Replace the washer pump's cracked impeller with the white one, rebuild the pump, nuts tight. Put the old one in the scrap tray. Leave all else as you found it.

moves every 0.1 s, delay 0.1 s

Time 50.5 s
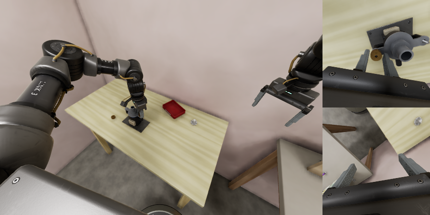C546 R603595325500600500448500585110e616506266 L467646373500600500474500596035e420547345

L500500500500567500500
L500500500500567500500
L500500500500567500500e500501500
L500500499500567500500
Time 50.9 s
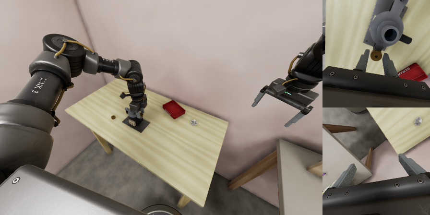C546 R603595325500600500448500585110e616506266 L467646372500600500549500587035e422545345

L500500500500567499500e498504500
L500499500500567499500
L500500500500567500500e498502500
L500500500501567500500
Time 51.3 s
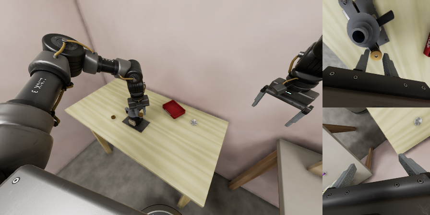C546 R603595325500600500448500585110e616506265 L467646372500600500599500516035e421545345

L500500499500567500500e498503500
L500500500500567500500
L500500500500567500500e499502500
L500500500500567500500
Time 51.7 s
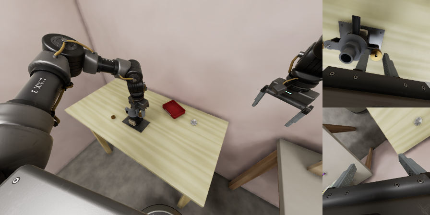C546 R603595325500600500448500585110e616506265 L467646372500600500574500433035e421545345

L500500499500567500500e498501500
L500500500500567500500
L500500500500567499500e498502500
L500500500500567500500
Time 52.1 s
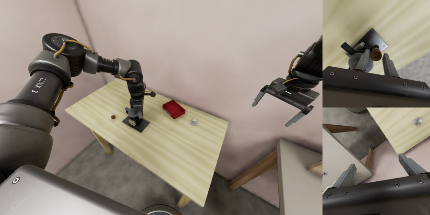C546 R603595325500600500448500585110e616506266 L467646372500600500493500400035e422545345

L500500500500568500500
L500499500500564500500
L499499500500542500500
L500500499500519500500
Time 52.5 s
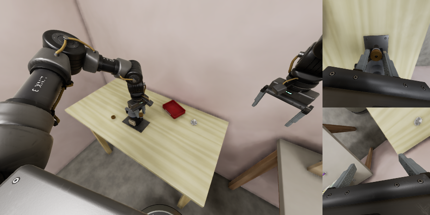C546 R603595325500600500448500585110e616506265 L467646372500600500419500442035e423542345

hold
L500500500
hold
L500499500500486500483
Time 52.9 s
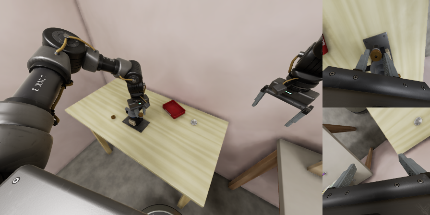C546 R603595325500600500448500585110e616506265 L467646372500600500410500456035e424542345

L500500500500463500500
L500500500500443500500
L499500500500434500500
L499500500500433500500
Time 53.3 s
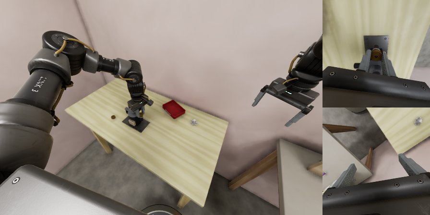C546 R603595325500600500448500585110e616506266 L467646373500600500435500424027e422544345

L499500500500433500500
L500500500500432500500e494510500
L500500500500432500490
L500500500500432500500
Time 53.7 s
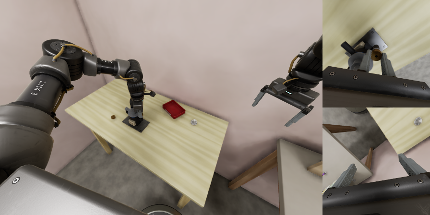C546 R603594325500600500448500585110e616506265 L467646372500600500519500402026e419549345

L500500500500433500500
L500500500500434500500e497509500
L500500500500433500500e498500500
L500500500500433500500
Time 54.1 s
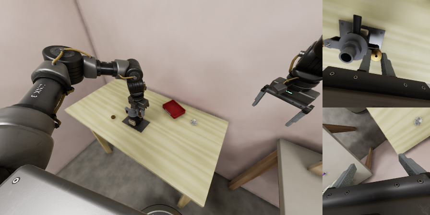C546 R603594325500600500448500585110e616506265 L467645372500600500589500454025e418553345

L500500500500432500500e500498500
L500500500500433500500
L500500500500433500500e501498500
L499500500500433500500e500499500
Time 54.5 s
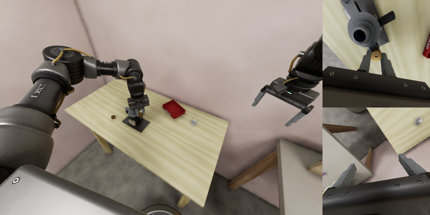C546 R603594325500600500448500585110e616506265 L467645373500600500592500540025e418553345

L499500500500433500500e501496500
L499500500500432500500e500499500
L499500500500433500500e500500500
L499500500500433500500e501500500
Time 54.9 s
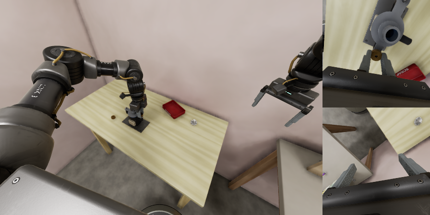C546 R603595325500600500448500585110e616506266 L467646373500600500526500597025e418553345

L499500500500433500500
L500500500500432500500e500500500
L500500499500433500500
L500500499500433500500e499503500
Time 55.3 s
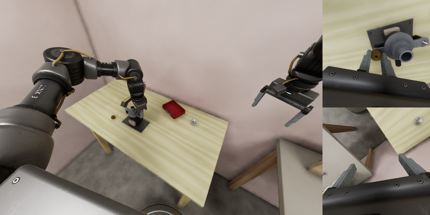C546 R603595325500600500448500585110e616506266 L467646373500600500441500581025e418554345

L500500499500433500500
L500500499500459500510
L500500499500506500500
L500500500500547500500
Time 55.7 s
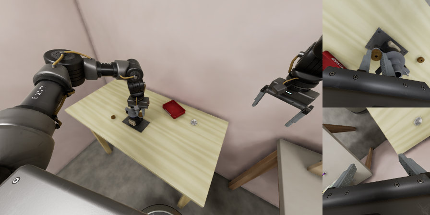C546 R603595325500600500448500585110e616506265 L467646372500600500401500513028e417556345

L500499500500565500500e503488500
L500499500500568500500
L500499500500567500500
L500500500500567500500e506487500
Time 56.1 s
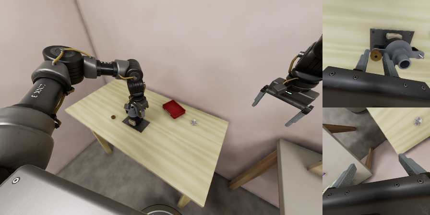C546 R603595325500600500448500585110e616506265 L467645372500600500435500576035e418552345

L500500500500567500500
L500499500500568500500
L500500499500568500500
L500500500500567500500
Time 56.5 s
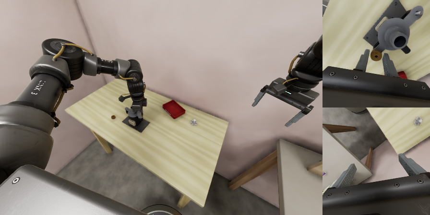C546 R603595325500600500448500585110e616506266 L467646372500600500518500598035e420548345

L500500500500567500500
L500499500500566500500e502498500
L500499500500567500500
L500500499500568500500e499502500
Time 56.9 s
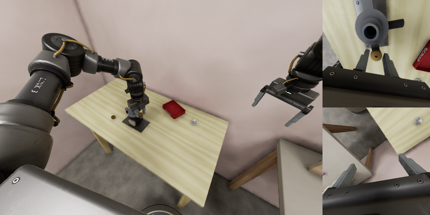C546 R603595325500600500448500585110e616506265 L467645373500600500588500548035e421545345

L500500500500567500500
L500500499500567500500e499502500
L500500500500567500500
L500500500500567500500e498502500
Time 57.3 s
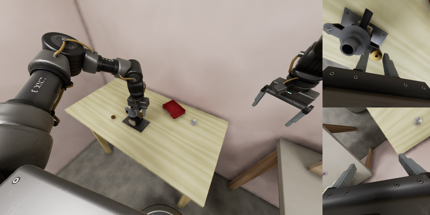C546 R603594325500600500448500585110e616506265 L467645372500600500592500461035e422544345

L500500500500567500500
L500500500500566500500e498501500
L500500500500567500500
L500500500500567500500e496504500
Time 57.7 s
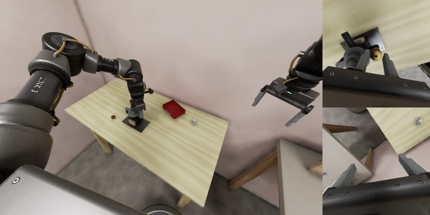C546 R603594325500600500448500585110e616506265 L467645372500600500527500404035e422544345

L500500500500568500500
L499500499499567500500
L500499500500568500500
L500499500500554500500
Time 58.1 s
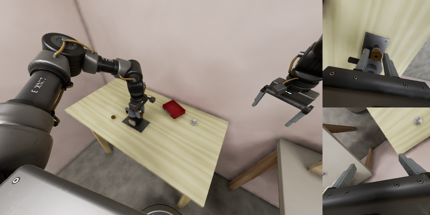C546 R603595325500600500448500585110e616506265 L467646372500600500442500419035e422544345

L500499500500529500500
hold
L500500500500501500500
hold
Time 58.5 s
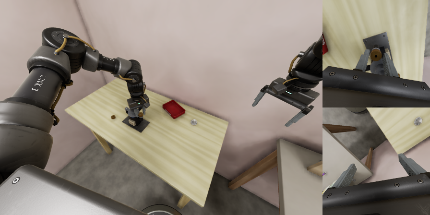C546 R603595325500600500448500585110e616506266 L467645372500600500410500456035e423542345

L500500500500496500483
L500500499500475500500
L500500499500452500500
L500500500500437500500
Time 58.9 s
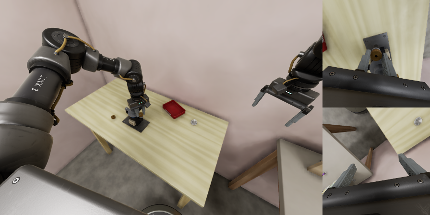C546 R603595325500600500448500585110e616506266 L467645372500600500416500446027e423542345

L499500500500433500500
L499500500500432500500
L499500500500432500500
L499500500500433500490e494509500
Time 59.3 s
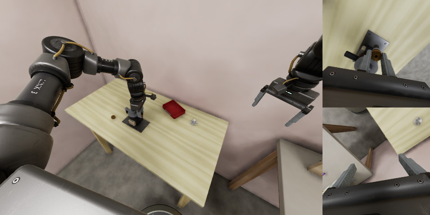C546 R603595325500600500448500585110e616506265 L467645372500600500485500401026e420547345

L499500500500433500500
L499500499500433500500
L499500499500432500500
L499500499500433500500e499502500
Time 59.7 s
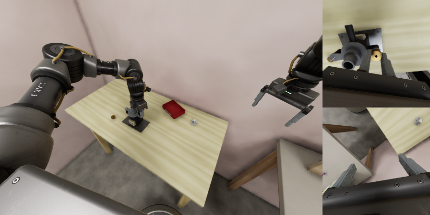C546 R603595325500600500448500585110e616506265 L467645373500600500568500427025e418552345

L500500499500432500500
L500500499500433500500e501498500
L500500499500433500500e499501500
L500500499500433500500e500499500
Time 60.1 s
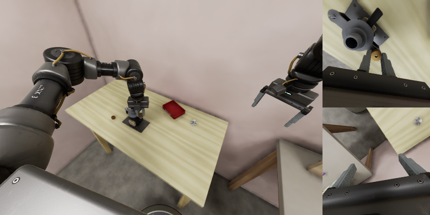C546 R603595325500600500448500585110e616506266 L467646373500600500600500508025e418554345

L500500499500432500500e501500500
L500500499500432500500e501499500
L500500499500433500500e501499500
L500500499500434500500
